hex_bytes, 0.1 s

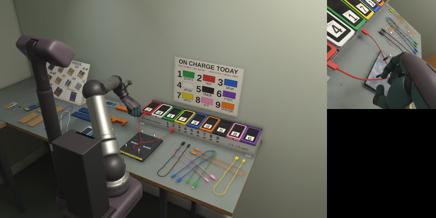R -167 868 1434, 0 100 0, 87 0 -49, 5, tips 18 33 107, 18 62 108, 6 44 74, -10 40 66, -21 39 60. Base. Camera 1802, 0 49 87, 100 0 0

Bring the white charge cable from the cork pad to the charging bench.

8028087FF800800800F1E8008008008008008008008008008008008008008008007FE816801
